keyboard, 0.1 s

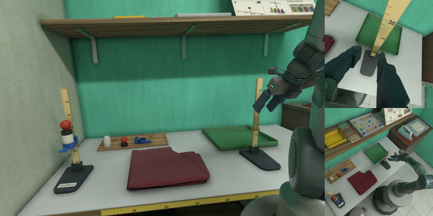R 418 159 652, -6 77 63, 99 -4 13, 44. Base. Camera 1196, -1 21 98, 100 4 0

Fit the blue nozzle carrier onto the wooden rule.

> a5 r1 k1 q3 l2 z36
